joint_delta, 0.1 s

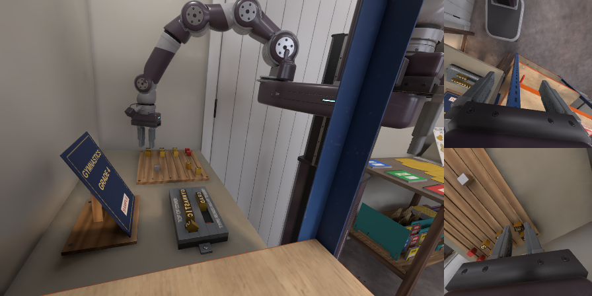R joints 35 57 30 63 0 30 96, 435 -449 916, -1 1 -100, 75 -66 -1, 28. L joints 5 4 20 142 0 14 -5, 269 207 1111, 0 0 -100, 0 100 0, 94. Torso joints 877. Base. Camera 672 307 1166, -60 -74 -30, -79 60 11

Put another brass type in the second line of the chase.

R500511499493500497500500 B500500500
